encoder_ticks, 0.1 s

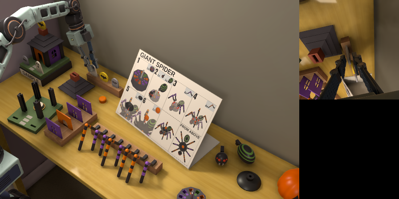R joints -25 66 -29 46 7 77 105, 679 78 91, -3 -34 -94, 100 -9 0, 22. Torso joints 336. Base. Camera -306 -869 1131, 61 40 -68, 55 -84 0
1760,2802,1724,2569,2128,2924,3239,22,336,0,0,2048

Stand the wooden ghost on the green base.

1760,2802,1724,2569,2128,2924,3239,0,336,0,0,2048
